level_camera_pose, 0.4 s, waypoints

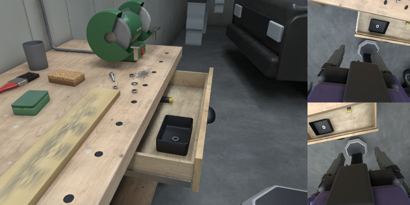R 229 129 914, 0 100 0, 25 0 97, 94. L 84 116 488, -2 100 1, 27 0 96, 83. Camera 516, 0 49 87, 100 1 0
R557532479500600500525500597094 L521529372498600501527500596083

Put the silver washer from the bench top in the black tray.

L508539395489599505532499595072
